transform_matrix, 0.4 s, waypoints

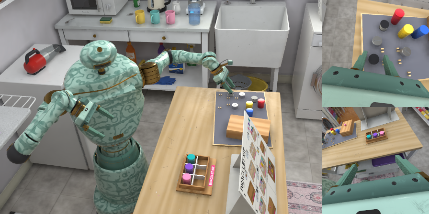R 398 -97 1101, 46 64 -62, 80 -60 -3, 110. L 221 659 918, 45 42 -79, 67 -74 -1, 46. Base. Camera 1511 -268 2013, -74 28 -61, 42 91 -8
right matrix: 0.393 0.798 0.457 0.398 0.478 -0.602 0.640 -0.097 0.786 -0.033 -0.618 1.101; gripper: 0.110
left matrix: 0.586 0.672 0.453 0.221 0.527 -0.741 0.417 0.659 0.616 -0.006 -0.788 0.918; gripper: 0.046
base: 0.000 0.000 0.000

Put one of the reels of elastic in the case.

right matrix: 0.391 0.798 0.459 0.398 0.477 -0.602 0.640 -0.098 0.787 -0.031 -0.616 1.101
left matrix: 0.586 0.672 0.452 0.220 0.527 -0.740 0.418 0.659 0.616 -0.007 -0.788 0.901
